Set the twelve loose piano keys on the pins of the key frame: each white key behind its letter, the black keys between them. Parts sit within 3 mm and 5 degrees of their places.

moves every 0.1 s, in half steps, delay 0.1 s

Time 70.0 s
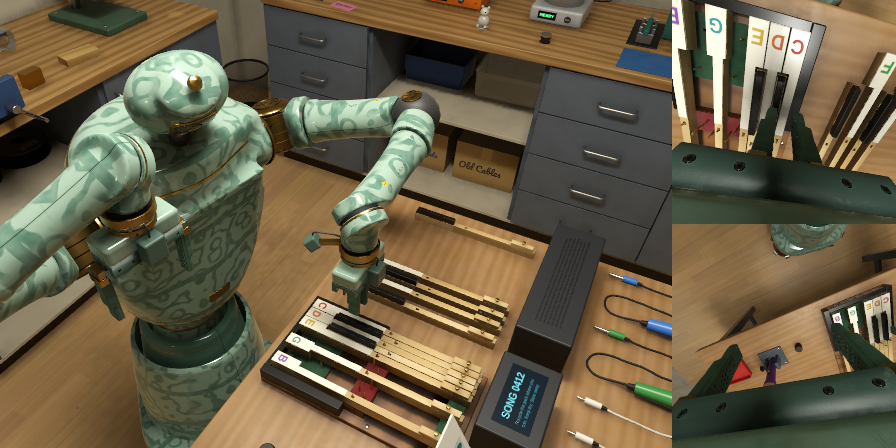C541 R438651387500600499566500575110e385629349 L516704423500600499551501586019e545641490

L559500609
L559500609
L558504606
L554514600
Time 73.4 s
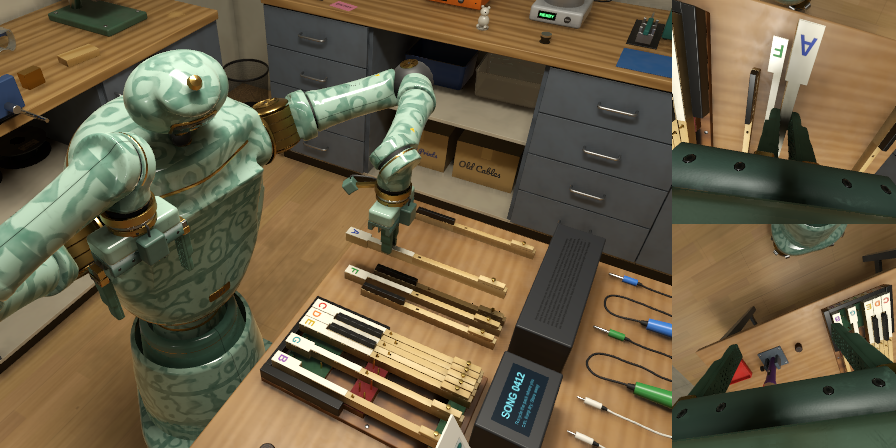C541 R438651387500600499566501575110e385628349 L530700455500600500551500586011e547643525

L411500407
L420500400
L435500391
L449500382
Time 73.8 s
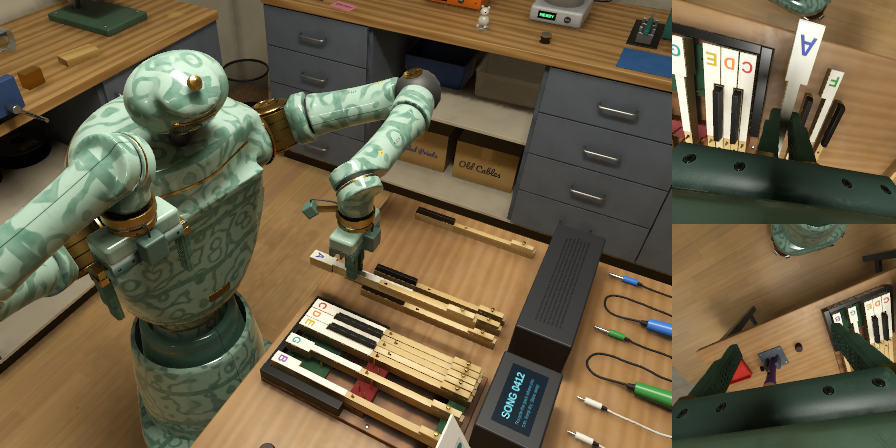C541 R438651387500600499566501575110e385628349 L512699435500600501551499586011e545636498

L460500377
L468502377e452518390
L473508381
L478518396
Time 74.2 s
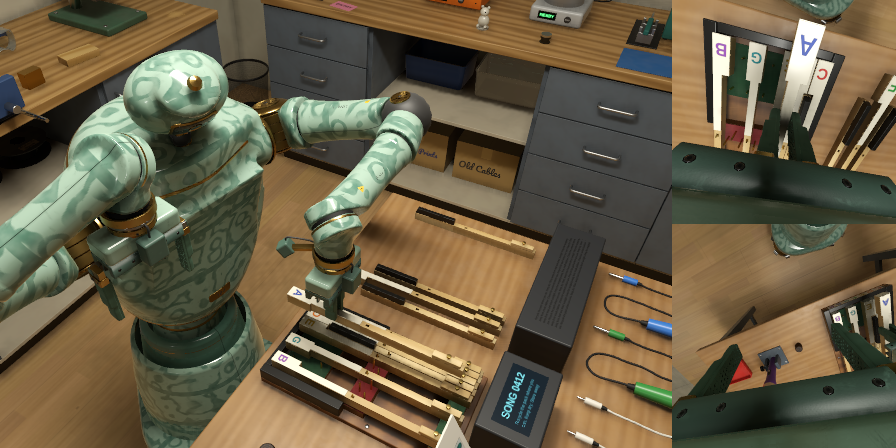C541 R438651387500600499566501575110e385628349 L503699410500600501551499586011e536636473

L485528431
L493532465
L498522488
L502510496
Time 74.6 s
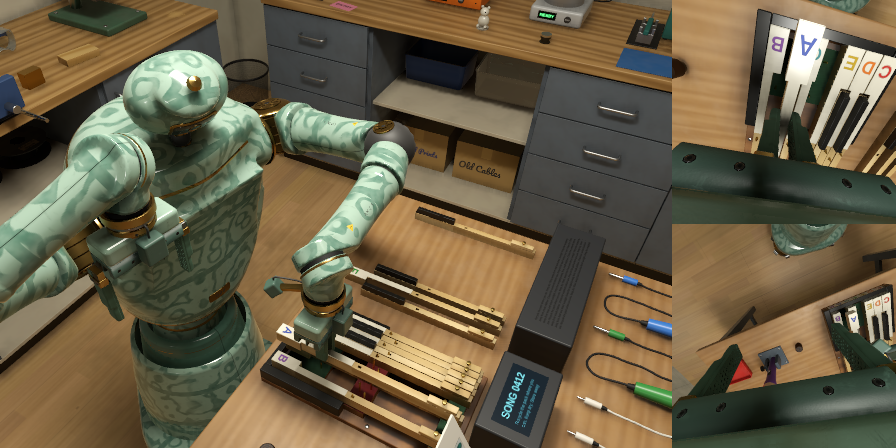C541 R438651387500600499566501575110e385628349 L499705395500600501551500586011e529642460

L500502500
hold
hold
L500500500
L500504500
